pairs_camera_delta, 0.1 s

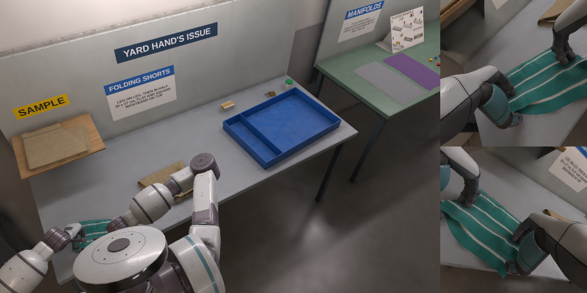R -471 437 1606, 0 75 67, -28 -64 72, 54, tips 21 21 153, 30 95 154, 6 95 154. L -660 461 1579, 0 74 67, 19 66 -73, 53, tips 21 -22 153, 30 -94 155, 6 -96 154. Base. Camera 2328, 2 -68 -73

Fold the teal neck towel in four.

R: position x=+0 y=+3 z=+0 rotation rx=-0.4 ry=+0.1 rz=-0.1 grip=+1 thumb thumb_x=+0 thumb_y=+0 thumb_z=+0 index index_x=+0 index_y=+0 index_z=+0 middle middle_x=+0 middle_y=+1 middle_z=+1 | L: position x=-1 y=+3 z=+1 rotation rx=-0.3 ry=+0.0 rz=-0.1 grip=+5 thumb thumb_x=+0 thumb_y=+1 thumb_z=+0 index index_x=+0 index_y=-5 index_z=+0 middle middle_x=+0 middle_y=-3 middle_z=+1 | base forward=+0 left=+0 turn_left=+0.0
